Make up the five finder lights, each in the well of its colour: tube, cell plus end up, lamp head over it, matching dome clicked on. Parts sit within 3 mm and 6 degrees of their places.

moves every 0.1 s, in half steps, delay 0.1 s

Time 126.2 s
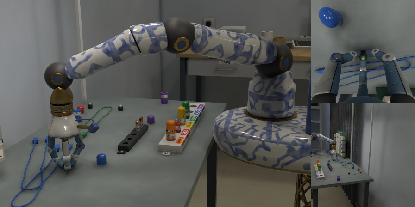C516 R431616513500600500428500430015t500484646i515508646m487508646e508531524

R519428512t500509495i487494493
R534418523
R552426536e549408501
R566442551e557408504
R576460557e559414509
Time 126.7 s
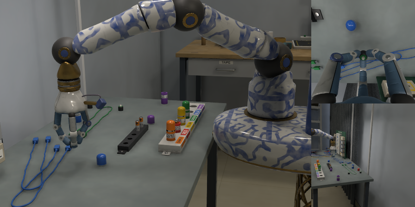C516 R438599518499600500429500430015t500484645i514508645m487508646e515514525

R584474560
R585488561
R586496563
R586498563
R587498561
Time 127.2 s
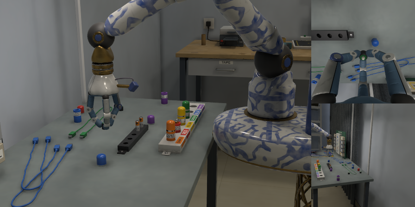C516 R459593533499600500429499430015t500484645i514508645m487508646e531493530

R587498561
R586500563
R585500563
R585498561e552466532
R587498561e551470534
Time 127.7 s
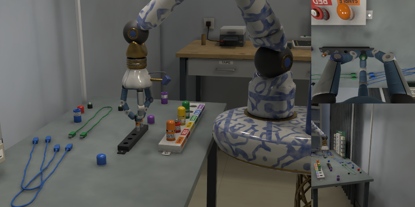C516 R482593549499600500429499430015t500484645i514508645m487508646e545481540

R587502561e551474538
R585504561e551478540
R580506558
R564512545
R540518529
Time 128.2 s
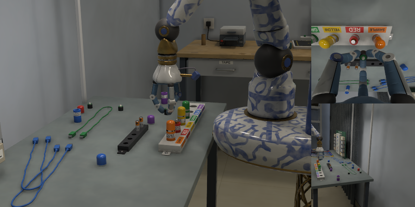C516 R505594565499600500429499430015t500484645i514508645m487508646e559474550

R518514514t500509496i488494494m513494493
hold
hold
hold
hold
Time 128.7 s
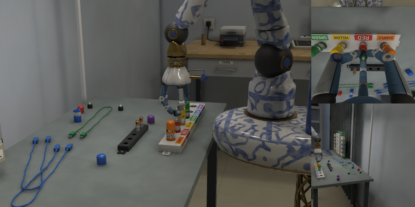C516 R510597569500600500429500430015t500485645i514508645m487508646e560473552

R500516504
R500530506
R498534504
R500526500
R502514501
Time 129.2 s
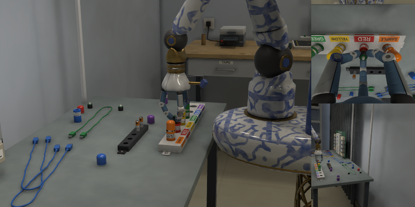C516 R510603570500600500429500430015t500485645i514508645m487508646e555475550

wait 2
Rt500504498i493497497m506497497
Rt500499500i499500500m500499500
Ri501500500m499500500
Rt500498500i501501500m499501500
Rt500498500i502501500m499501500
Rt500497500i502501500m498501500
R500498500t500491500i508505500m492505500
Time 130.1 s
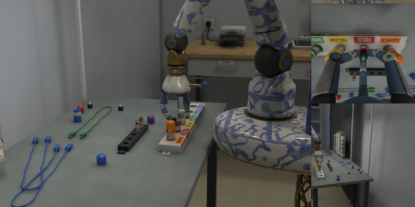C516 R510604570500600500429500430020t500482646i516509646m485509646e553476550

R500494500m492505500
R500476500t500493501i506504501
R500456500m496502501
R500444500
R498444499t500499500
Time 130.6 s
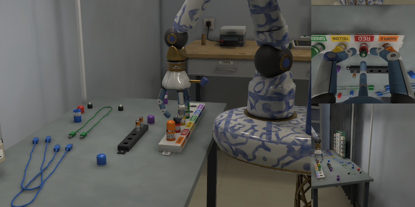C516 R510599570500600500429500430039t500473646i524514647m477514646e558474551

R498466499
R500488500
hold
hold
hold
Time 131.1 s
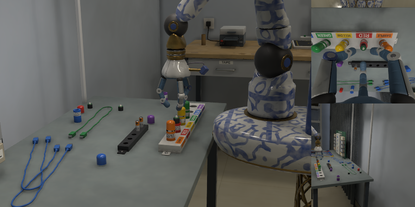C516 R510591570500600500429500430040t500472646i524514647m476514647e566472555

B507494500
B517485500
B526478501
R498500504498500499500 B527477500
B522482500
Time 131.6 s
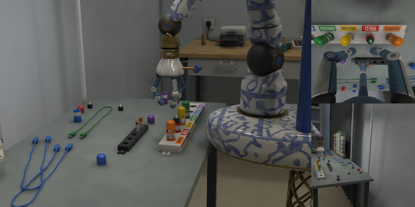C516 R504591578500600500429500430040t500472646i524514647m476514647e561472561

B510491500
hold
hold
hold
hold
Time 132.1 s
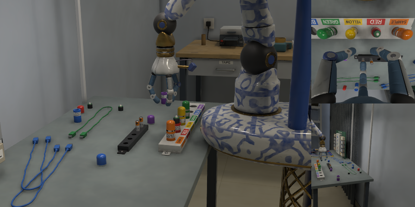C516 R502591582500600500429500430040t500472646i524514647m476514647e557472567

R500500500
hold
hold
R479492515t500495500i505503500m495503500
R456484534501500503500t500493500i507504500m494504500
R434486551502500505500
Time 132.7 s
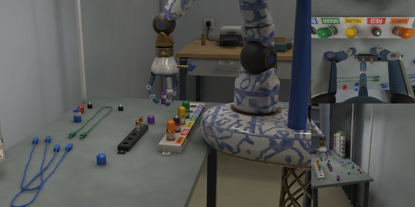C516 R500591583500600500429500430042t500471646i525515647m475515647e556472567

R424490560502500505500
R416496563502500505500
R415500565501500507500
R415500567501500507500e424536506
R415500567501500507500e427538509
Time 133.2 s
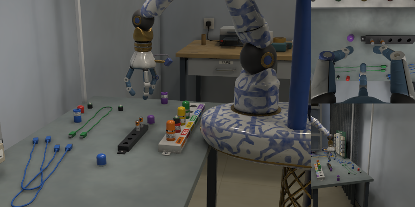C516 R479588598496600501429498430055t500465646i531518647m470518647e539478565

R413500564503500508500
R415500565503500508500
R416500563503500508500
R413502564
R413502564501500507500
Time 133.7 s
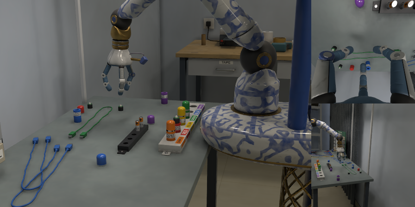C516 R457588615491600503429495430055t500465646i531518647m470518647e520489571

R413502564501500507500e447560541
R413504564503500508500e447568545
R414510562503500508500e451576551
R417520561503500510500e455584557
R420534558
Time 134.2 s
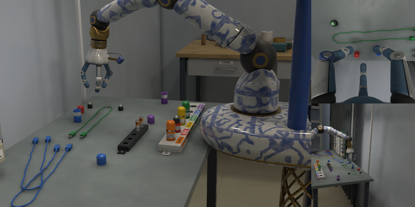C516 R433589632487599504429493430055t500465646i531518647m470518647e505508583

R430556549501500507500
R446572538503500510500
R469570524
R485556509502500505500
R495532502
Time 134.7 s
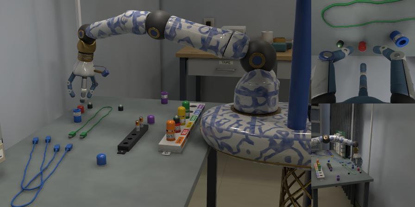C516 R418603644482598505430490430055t500465646i531518647m470518647e497532598

hold
hold
hold
hold
hold
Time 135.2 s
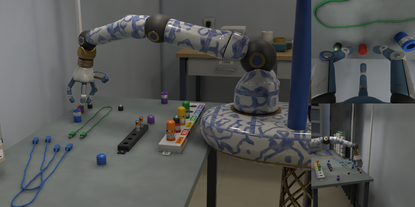C516 R417608644480598506430490430055t500465646i531518647m470518647e497534598

R495518502t500502500i497498500m503498500
R490534504t500508500i492495500m508495500
R491538505t500512500i489494500m511493500
R497528503499500502500t500512500i489494500m511493500
R500516500t500506500i495497499m502499499
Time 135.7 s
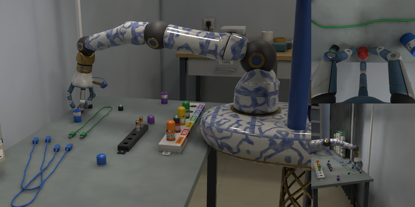C516 R415614645480598506430490430036t500474646i523514647m478513647e496539600

Rt500504498i494496497m507496497
Rt500502500i498498500m503498500
Rt500501500i499499500m502499500
Rt500506498i493496497m506496497
Rt500511495i486493493m512493493
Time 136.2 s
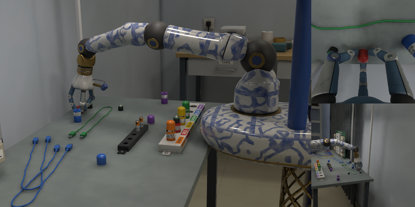C516 R415615645480598505430489430025t500479646i518510646m482510647e496540600

Rt500512495i485492492m514492492
R500494500
R501472498500506500500
R504446495500514500500
R514424486500524500500
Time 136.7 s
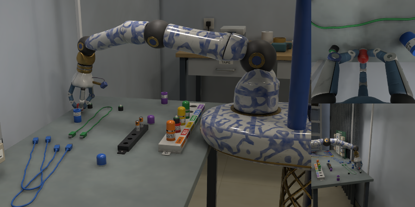C516 R415611645480598506428489432022t500481646i516510645m484509645e496538599

R528412479500532500500
R546416462500536500500e518398425
R562432450501536498500
R572452439501536498500
R580470436501536498500
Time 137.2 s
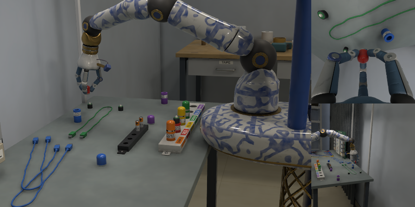C516 R427592636482598512411489456022t500481646i516510645m484509645e500515584

R584484433501536498500
R584492431501536498500
R584496431501538498500
R584498431501538498500e549460427
R583500430500536500500e551466428
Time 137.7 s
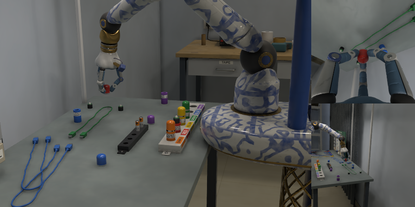C516 R449589618487598517401489487022t500481646i516510645m484509645e513496564

R583498430500536500500
R584498431499538497500
R582498432499536497500
R580498431501536498500
R582498432501536498500
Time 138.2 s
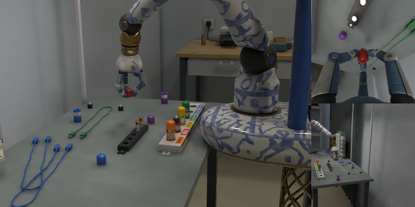C516 R471589600493598520403489520022t500481646i516510645m484509645e529487547

R583498430500536500500i487491493m513494494e568486445
R583500430500536500500e570492444
R583500430500538500500e573496448
R582500432500538500500e574500450
R580502431498536499500e577506449
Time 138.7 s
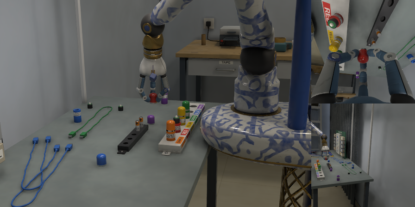C516 R493590582499598521414489551022t500481646i517509645m484510645e548483534

R577506434498534499500e574512450
R560512449500528500500e553514461
R540518466501520498500e528512473
R519514484t500511495m512493494e510508487
R507504494e502502496
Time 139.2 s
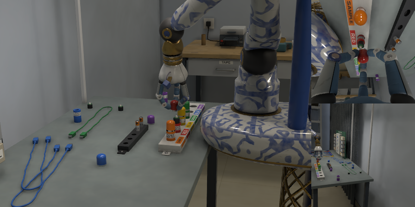C516 R510593569505598521429489570022t500481646i517509645m484510645e564485523

Re498500499
hold
hold
R504522502
R507542503
R506538502501500498500
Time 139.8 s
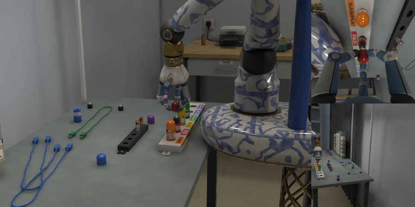C516 R510595569506598520429490570022t500481646i517509645m484510645e563486523

R502524501
R500522500
R499524502
R500516500
hold
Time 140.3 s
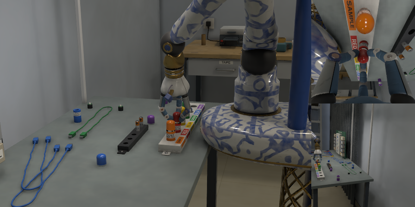C516 R511603569506598521429490570022t500481645i517509645m484510645e557487522

Ri486492493m512492494
hold
Rt500513494i482489490m516489491
R501506503t500523487i471483479m528483479
R501510503t500529481i465479470m535479470
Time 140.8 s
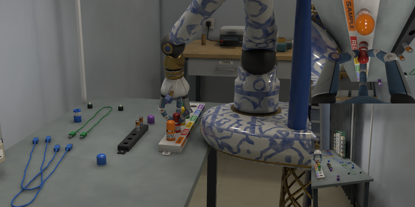C516 R511603569506598521429490570021t500481645i516510645m483510646e556487522

R501516503t500529481m536480470
R501520503t500529481i466478470m536479469
R501524503
R503528503
R503528503
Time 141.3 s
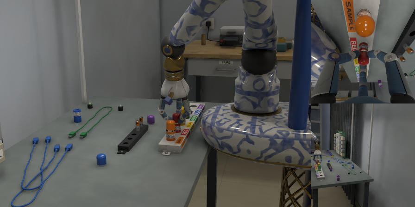C516 R511604569506598520429490570020t500484643i514512643m483509645e555487522

R502522505
R502504505t500526484i468476474
R502486505
R502484505
R501488503
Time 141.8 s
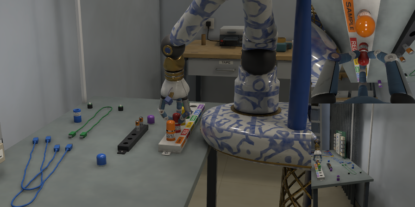C516 R511604569506598520429490570020t500483643i513512643m482509645e556487523

R501494503t500528482i468477472m538480467
hold
hold
hold
hold
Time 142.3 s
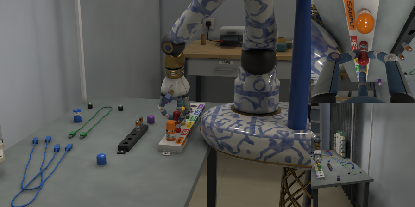C516 R511603569506598520429490570020t500483643i513512643m482509646e557486523

R501508503t500515493i482487489m522488487
R501514503t500499500i499500500m501500500
R501510503i501500500m499500500
Rt500499499i501500500m499501499
Rt500499500i501500500m499501499
